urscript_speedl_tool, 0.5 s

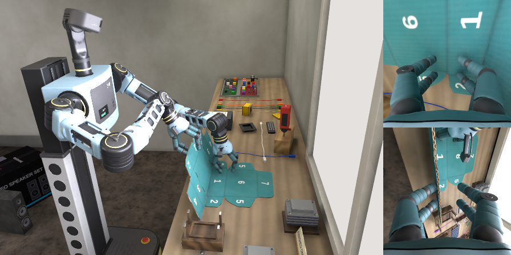R -31 581 1071, 51 85 -9, 84 -52 -16, 37, tips 18 -26 131, 19 27 131, -19 27 131, -19 -26 131. L 108 754 1190, 16 99 -3, -97 16 19, 37, tips 18 27 131, 19 -27 132, -19 -27 131, -19 26 131. Base. Camera 776, -3 42 91, 100 6 0

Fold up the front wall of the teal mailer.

speedl(in_tool([0.001, -0.193, 0.034, -0.14, 0.01, 0.00]), a=5) # right
rq_move(169) # right
set_thumb([0.003, -0.004, 0.002]) # right
set_index([0.000, 0.000, 0.000]) # right
set_middle([0.000, 0.000, 0.000]) # right
set_ring([0.000, -0.002, 0.001]) # right
speedl(in_tool([0.001, 0.001, -0.004, 0.00, 0.00, 0.00]), a=5) # left
rq_move(159) # left
set_thumb([0.000, 0.000, -0.002]) # left
set_index([0.000, 0.000, 0.000]) # left
set_middle([0.000, 0.000, 0.000]) # left
set_ring([0.000, 0.004, 0.000]) # left
set_base([0.000, 0.000, 0.000])
